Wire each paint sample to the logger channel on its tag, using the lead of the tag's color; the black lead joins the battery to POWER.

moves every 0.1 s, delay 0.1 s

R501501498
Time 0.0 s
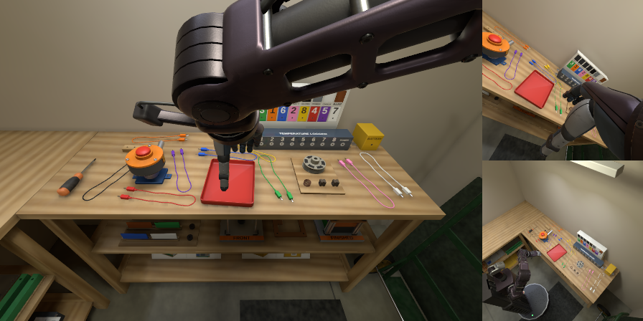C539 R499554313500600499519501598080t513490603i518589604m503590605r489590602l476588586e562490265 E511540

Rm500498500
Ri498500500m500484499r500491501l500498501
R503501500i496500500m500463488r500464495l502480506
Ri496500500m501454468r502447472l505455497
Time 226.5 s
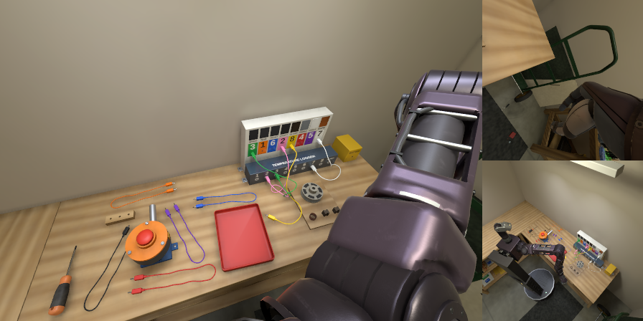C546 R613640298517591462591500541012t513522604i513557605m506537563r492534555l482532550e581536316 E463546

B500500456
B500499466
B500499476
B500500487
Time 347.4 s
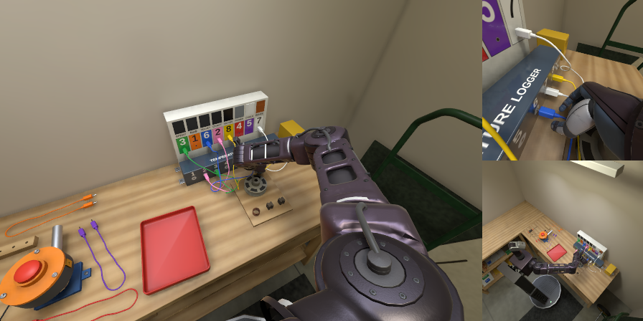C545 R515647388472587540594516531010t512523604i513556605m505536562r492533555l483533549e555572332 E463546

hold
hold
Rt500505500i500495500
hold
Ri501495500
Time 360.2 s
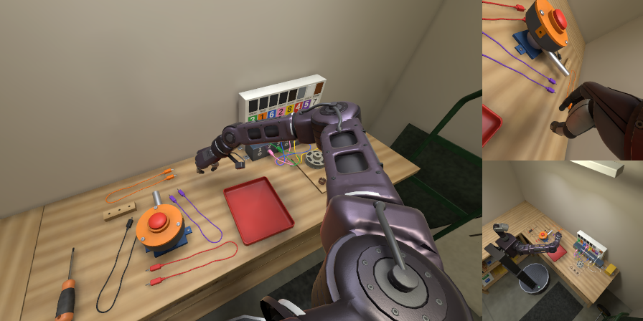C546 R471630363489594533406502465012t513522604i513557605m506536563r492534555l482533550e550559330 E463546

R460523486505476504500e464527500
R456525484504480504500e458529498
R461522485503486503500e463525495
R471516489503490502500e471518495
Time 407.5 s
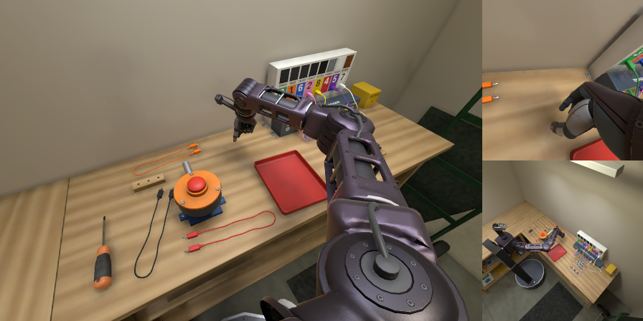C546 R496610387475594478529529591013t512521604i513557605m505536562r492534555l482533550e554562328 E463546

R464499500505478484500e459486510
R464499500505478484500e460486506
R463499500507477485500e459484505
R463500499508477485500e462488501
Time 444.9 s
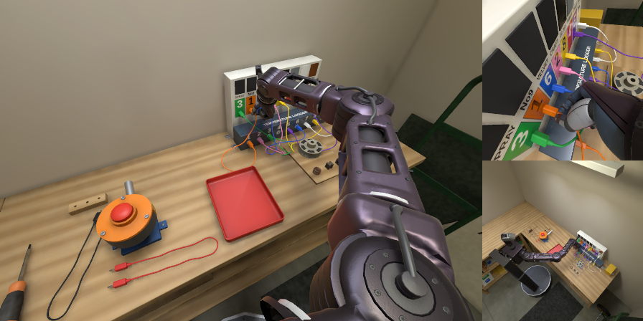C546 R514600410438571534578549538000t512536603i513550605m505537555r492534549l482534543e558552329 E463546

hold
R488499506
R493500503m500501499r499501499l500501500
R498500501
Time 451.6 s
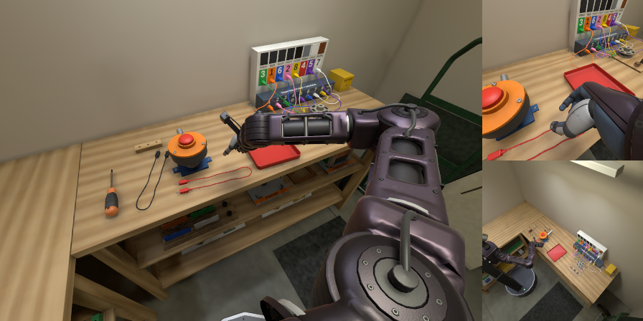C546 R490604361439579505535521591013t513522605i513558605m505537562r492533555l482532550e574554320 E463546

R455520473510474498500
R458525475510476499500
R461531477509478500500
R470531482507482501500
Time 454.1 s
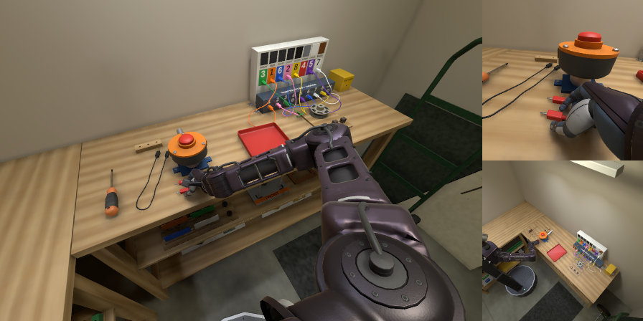C546 R458630344442581490484500599012t513522605i513558605m505537562r492533555l482532550e550570328 E463546

Rt499505500i500495500
hold
Rt499506500i500495500
Rt499506500i501495500
Rt499506499i501495500
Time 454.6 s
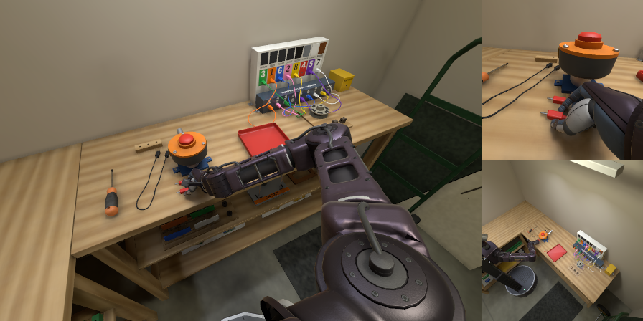C546 R458630344442581490484500599007t514525605i513553605m505537562r492533555l482532550e550570329 E463546

Rt499506499i501495500
Ri500497499
Rt499509497i501493497m500500499r500501499l500501499
Rt500513495i502489495m500500497r500500497l501500498
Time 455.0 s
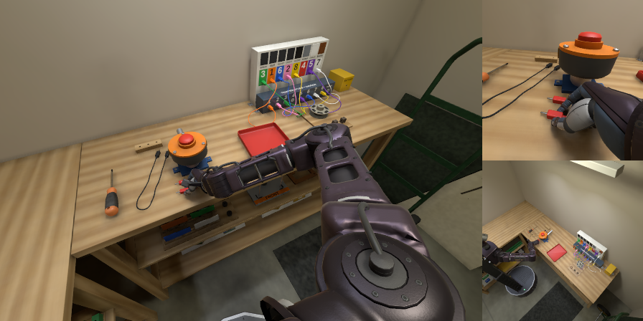C546 R458630344442581490484500599003t514528605i513551606m505537562r492533555l482532550e550570329 E463546

Rt500514495i502488496l501500498
Rt500513496m500500497l501500498
Rm500500497r500500498l501500498
Rr500500498
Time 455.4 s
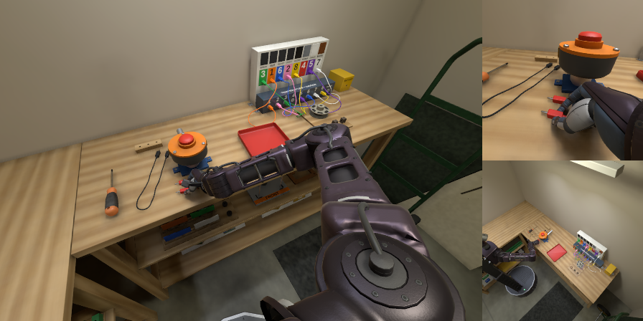C546 R458630344442581490484500599001t514529605i514550605m505537559r492533553l483533548e550570328 E463546

Rm500500497r500500498l500500498
hold
R499499499t500514495i502486495m500500498r500500498l500500498
R499488499t501519492i503482492m500500498r500501498l500501498
R499475499t500516494i502484494m500500498
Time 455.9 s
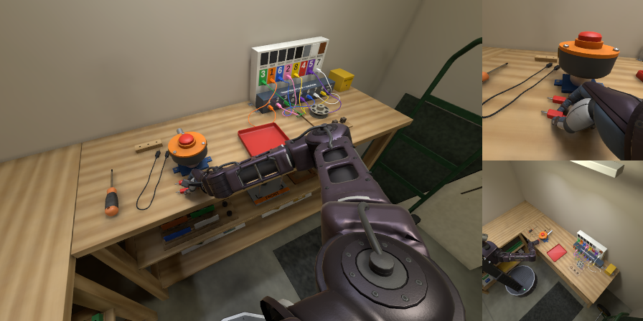C546 R458630344442581490484500599001t514529605i514550605m505537555r492533550l482533545e550570328 E463546

R500463499t500510497i499490496m500501498r500501498
R500457499t502508498i497491497l500501499
R499453499i501491497r500501499e506475502
R499451499t502509497i501492497e506473502
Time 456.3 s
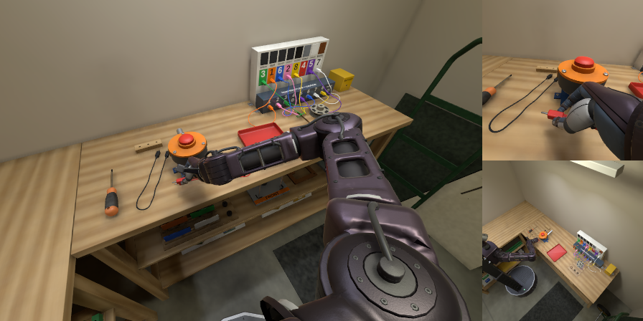C546 R458615344442581490484500599002t513529605i513550605m505538553r492534548l482534543e552563329 E463546

R500458499r499501500e505476501
R500468499
R500482499
R499493498
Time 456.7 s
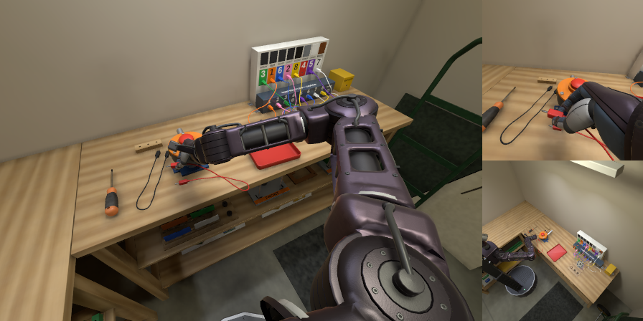C546 R458599344442581490484500599002t514529605i513550605m505538553r491535548l482535543e554554330 E463546

hold
hold
hold
B500498500
B501491500
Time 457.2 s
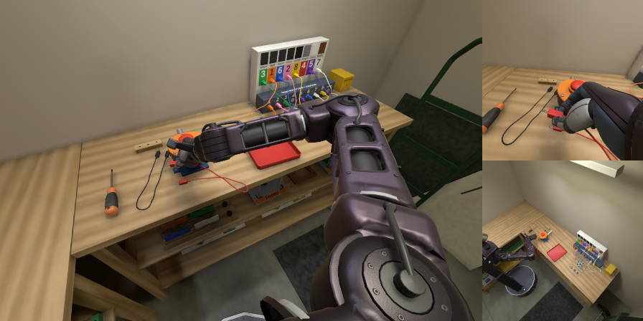C546 R458598344442581490484500599002t514529605i513550605m505538553r491535548l482535543e554553330 E463546

B503481500
B504471499
R502501503500500500500 B504463499
B505456499
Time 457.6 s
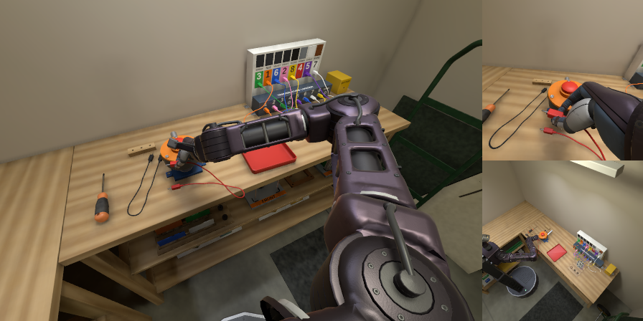C546 R458598344442581490484500599002t514529605i513550605m505538553r491535548l482535543e553553329 E463546

B506451499
B507447499
B507444499
B507443499
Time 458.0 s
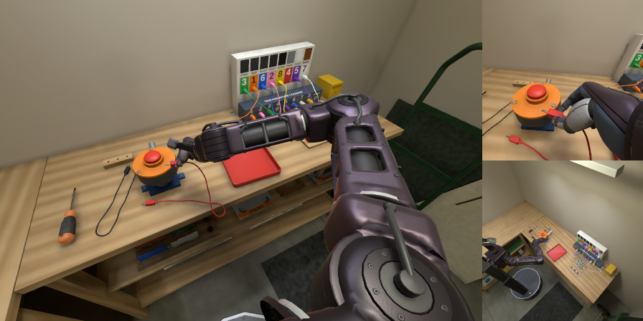C546 R458598344442581490484500599002t514529605i513550605m505538553r491535548l482535543e552553328 E463546

B507444499
B506446499
R499499498 B506450499
B505456499
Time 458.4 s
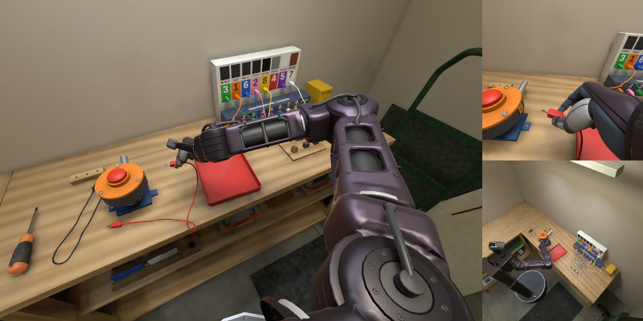C546 R458598344442581490484500599002t514529605i513550605m505538553r491535548l482535543e552553327 E463546

B505463499
B504471500
B502479502
B500488501
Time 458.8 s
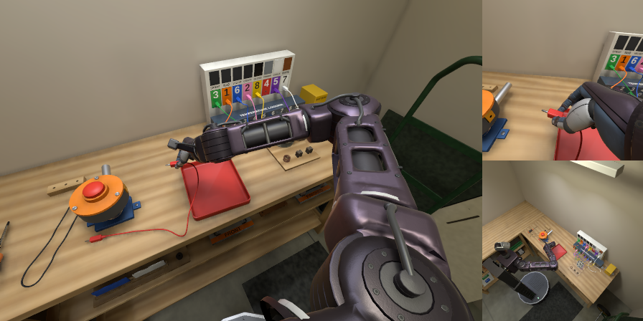C546 R461599343443582490484500599002t514529605i513550605m505538553r491535548l482535543e560553327 E463546

hold
hold
hold
hold
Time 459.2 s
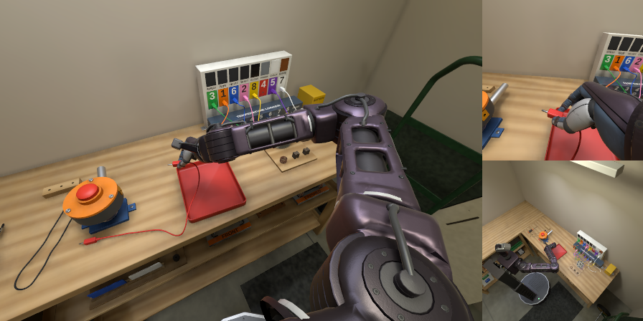C546 R462598343442581491484500599002t514529605i513550605m505538553r491535548l482535543e561553328 E463546

hold
hold
hold
hold
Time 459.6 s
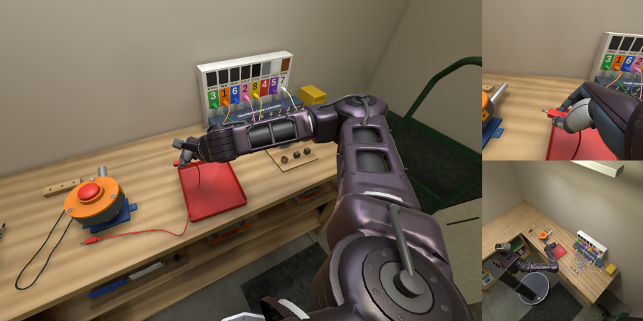C546 R462598343442581490484500599002t514529605i513550605m505538553r491535548l482535543e562553328 E463546

hold
hold
R511501509499504500500t499508497i501491497r500501499
R521502519499509500500
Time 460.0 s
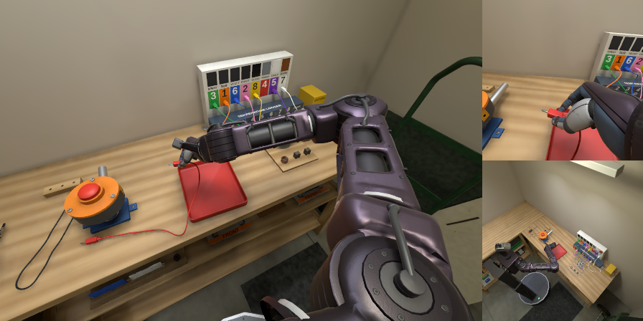C546 R462598343442581491484500599002t514529605i513550605m505538553r491535548l482535543e562553328 E463546

R530503529498515500500
R535505534498518500500
R537508537497521500500
R537510537497522501500e500500500
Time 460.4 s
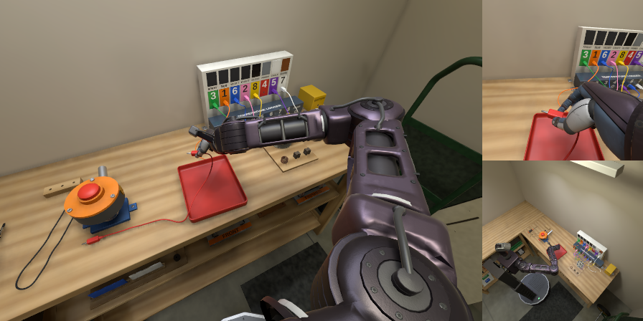C546 R474599356441581501506503600002t513529604i513550605m505538553r491536547l482535543e568554325 E463546

R536510537497522501500
R536509536498522501500
R537510537498523501500
R536510536498523501500t501510498i502490497
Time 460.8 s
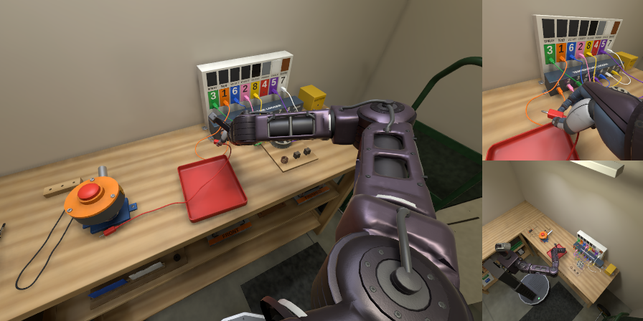C546 R489603372443581516537508593002t513529604i513550605m505538553r491536547l482535543e572554323 E463546

R536510536497523501500
R535510536497522502500t501512496i502488496e486502507
R535510537498522502500t500510497i501490497e482501509
R536509537499522502500t501512496i502488496
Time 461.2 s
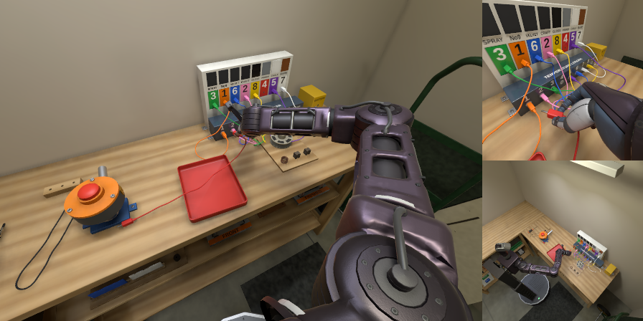C546 R503607388449580530564513576002t514529605i513550605m505538553r491536547l482535543e572555323 E463546

R536509536499522502500t501513495i502486495
R535510536498521502500t501515495i503484494
R531512534499518501500t501517494i503483493
R525515531499514501500t501519493i503481492
